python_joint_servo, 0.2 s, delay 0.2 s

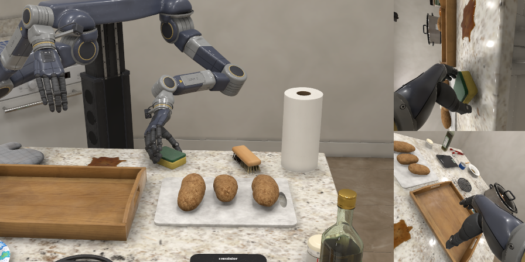R joints 90 82 -44 108 75 -103 25, 379 -448 252, 1 1 -100, 95 -32 0, 96, tips 15 -12 123, 21 106 124, 4 106 125, -13 107 122, -28 104 102. L joints 5 59 -87 95 16 -58 3, 470 -154 26, 67 5 -75, -12 99 -5, 86, tips 15 4 124, 21 -97 126, 4 -97 125, -12 -98 122, -28 -98 106. Torso joints 592. Camera 1719 -1094 761, -70 60 -39, 65 76 -1
right.servo_j([1.568, 1.426, -0.774, 1.876, 1.315, -1.797, 0.433])
right.gripper.move(0.096)
right.move_thumb(0.015, -0.012, 0.123)
right.move_index(0.021, 0.106, 0.124)
right.move_middle(0.004, 0.106, 0.125)
right.move_ring(-0.013, 0.107, 0.122)
right.move_little(-0.028, 0.104, 0.102)
left.servo_j([0.081, 1.036, -1.521, 1.658, 0.272, -1.014, 0.055])
left.gripper.move(0.086)
left.move_thumb(0.015, 0.004, 0.124)
left.move_index(0.021, -0.097, 0.126)
left.move_middle(0.004, -0.097, 0.125)
left.move_ring(-0.012, -0.098, 0.122)
left.move_little(-0.028, -0.098, 0.106)
torso.move(0.592)

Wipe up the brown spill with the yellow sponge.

left.servo_j([0.083, 1.029, -1.525, 1.654, 0.265, -1.007, 0.056])
left.gripper.move(0.085)
left.move_thumb(0.015, 0.003, 0.124)
left.move_index(0.021, -0.097, 0.125)
left.move_middle(0.004, -0.096, 0.125)
left.move_ring(-0.013, -0.098, 0.122)
left.move_little(-0.028, -0.100, 0.105)
